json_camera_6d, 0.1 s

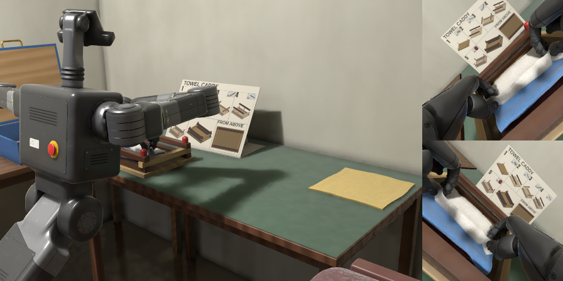R -239 33 1707, 10 92 38, 55 -37 75, 0, tips 18 43 122, 24 59 125, 6 58 125, -10 43 56, -22 41 51. L -369 -1 1835, 11 93 34, -80 29 -52, 0, tips 16 -42 123, 24 -58 125, 6 -56 125, -10 -43 56, -22 -42 51. Base. Camera 1349, -3 -96 -29
{"right": {"position": [-0.239, 0.033, 1.707], "rotation": [-0.828, -0.138, 0.543, 0.552, -0.368, 0.748], "gripper": 0.000, "thumb": [0.018, 0.043, 0.122], "index": [0.024, 0.059, 0.125], "middle": [0.006, 0.058, 0.125], "ring": [-0.010, 0.043, 0.056], "little": [-0.022, 0.041, 0.051]}, "left": {"position": [-0.369, -0.001, 1.835], "rotation": [0.585, 0.213, -0.783, -0.803, 0.286, -0.523], "gripper": 0.000, "thumb": [0.016, -0.042, 0.123], "index": [0.024, -0.058, 0.125], "middle": [0.006, -0.056, 0.125], "ring": [-0.010, -0.043, 0.056], "little": [-0.022, -0.042, 0.051]}, "base": [0.000, 0.000, 0.000]}

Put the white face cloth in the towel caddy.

{"right": {"position": [-0.242, 0.038, 1.705], "rotation": [-0.828, -0.137, 0.543, 0.552, -0.367, 0.748], "gripper": 0.000, "thumb": [0.019, 0.065, 0.112], "index": [0.021, 0.045, 0.119], "middle": [0.005, 0.045, 0.118], "ring": [-0.011, 0.043, 0.056], "little": [-0.021, 0.041, 0.051]}, "left": {"position": [-0.373, 0.004, 1.833], "rotation": [0.585, 0.213, -0.783, -0.803, 0.285, -0.523], "gripper": 0.000, "thumb": [0.018, -0.066, 0.111], "index": [0.021, -0.043, 0.119], "middle": [0.005, -0.043, 0.118], "ring": [-0.010, -0.043, 0.056], "little": [-0.022, -0.042, 0.051]}, "base": [0.000, 0.000, 0.000]}
